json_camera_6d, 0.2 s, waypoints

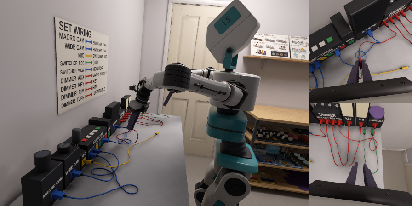R 83 8 1435, -45 85 29, 21 -21 96, 22. L -131 129 993, -38 84 38, 50 -16 85, 11. Base. Camera 468, 9 -97 -23
{"right": {"position": [0.083, 0.008, 1.435], "rotation": [-0.871, -0.485, 0.079, 0.206, -0.213, 0.955], "gripper": 0.022}, "left": {"position": [-0.131, 0.129, 0.993], "rotation": [-0.781, -0.510, 0.360, 0.498, -0.160, 0.852], "gripper": 0.011}, "base": [0.000, 0.000, 0.000]}

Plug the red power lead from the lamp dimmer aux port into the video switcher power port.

{"right": {"position": [0.082, 0.008, 1.435], "rotation": [-0.871, -0.485, 0.079, 0.206, -0.213, 0.955], "gripper": 0.022}, "left": {"position": [-0.159, 0.145, 0.977], "rotation": [-0.875, -0.465, 0.132, 0.250, -0.202, 0.947], "gripper": 0.000}, "base": [0.000, 0.000, -0.001]}
